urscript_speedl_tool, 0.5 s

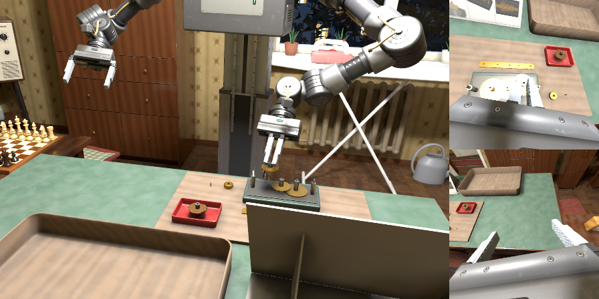R -408 282 1080, -7 60 -80, -99 -13 0, 110. L 133 421 853, -27 69 -67, -93 0 37, 11. Base. Camera 539, 1 42 91, 100 -3 0

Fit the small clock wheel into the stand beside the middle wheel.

speedl(in_tool([0.000, 0.000, 0.000, 0.00, 0.00, 0.00]), a=5) # right
rq_move(0) # right
speedl(in_tool([-0.010, 0.000, 0.006, 0.00, 0.00, 0.00]), a=5) # left
rq_move(241) # left
set_base([0.000, 0.000, 0.000])
